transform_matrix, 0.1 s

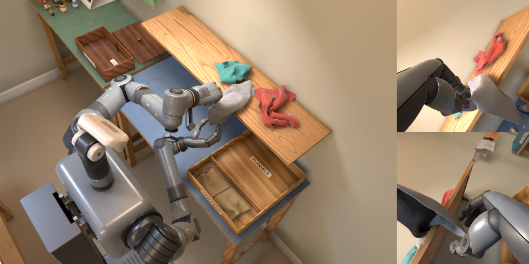R 559 90 1127, 91 21 35, 23 -97 0, 41, tips 17 16 124, 26 75 125, 6 72 125, -15 73 121. L 535 82 1306, 46 28 -84, -88 28 -38, 0, tips 13 -37 124, 24 -50 125, 6 -51 125, -13 -47 121. Base. Camera -48 -476 2259, 39 42 -82, 78 -63 5
right matrix: -0.338 0.228 0.913 0.559 -0.076 -0.974 0.215 0.090 0.938 0.004 0.347 1.127; gripper: 0.041; thumb: 0.017 0.016 0.124; index: 0.026 0.075 0.125; middle: 0.006 0.072 0.125; ring: -0.015 0.073 0.121
left matrix: -0.131 -0.881 0.455 0.535 -0.918 0.282 0.281 0.082 -0.375 -0.381 -0.845 1.306; gripper: 0.000; thumb: 0.013 -0.037 0.124; index: 0.024 -0.050 0.125; middle: 0.006 -0.051 0.125; ring: -0.013 -0.047 0.121
base: 0.000 0.000 0.000

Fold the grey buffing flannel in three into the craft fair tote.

right matrix: -0.338 0.227 0.913 0.559 -0.075 -0.974 0.214 0.090 0.938 0.004 0.346 1.127; gripper: 0.031; thumb: 0.017 0.021 0.124; index: 0.025 0.069 0.125; middle: 0.006 0.066 0.125; ring: -0.015 0.068 0.121
left matrix: -0.131 -0.881 0.455 0.534 -0.917 0.282 0.281 0.082 -0.376 -0.381 -0.845 1.306; thumb: 0.020 -0.066 0.112; index: 0.022 -0.032 0.117; middle: 0.006 -0.043 0.121; ring: -0.012 -0.048 0.121
